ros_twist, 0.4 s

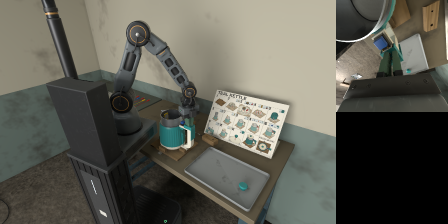R 230 -279 210, 1 0 -100, 82 -57 1, 7. Base. Camera -554 -617 736, 76 45 -47, 48 -87 -6

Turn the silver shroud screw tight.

twist: {linear: {x: 0.001, y: 0.000, z: 0.000}, angular: {x: 0.03, y: -0.01, z: -2.11}}
gripper: {position: 0.000}
cmd_vel: {linear: {x: 0.000, y: 0.000}, angular: {z: 0.000}}
